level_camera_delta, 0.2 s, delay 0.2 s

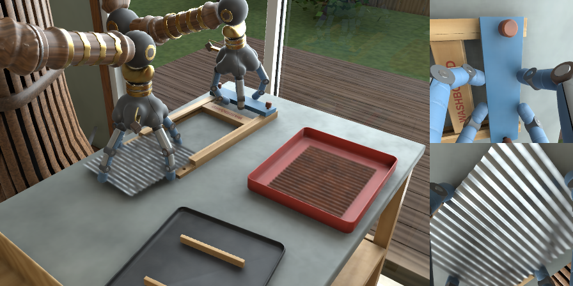R -179 618 895, -3 100 -6, -75 2 66, 177, tips 0 -99 179, 122 0 174, 0 97 179, -123 0 174. L 80 592 1189, 11 98 14, -4 -13 99, 64, tips 0 44 178, 42 -2 177, 3 -40 176, -45 5 177. Base. Camera 638, 0 54 84, 100 0 0

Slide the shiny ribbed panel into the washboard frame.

R505500504500500498485t500530502i494500503m500456500r506500503 L499506501499500501485t500490497i491509497m494506498r510494497 B500500500
